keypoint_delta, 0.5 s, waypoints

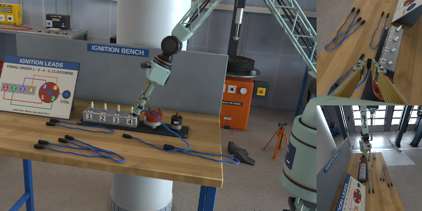R -56 559 1488, -40 92 -2, -8 -1 100, 16. Base. Camera 692, 2 34 94, 100 -7 0

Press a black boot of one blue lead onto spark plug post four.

R454464510568519523556517487 B500500500
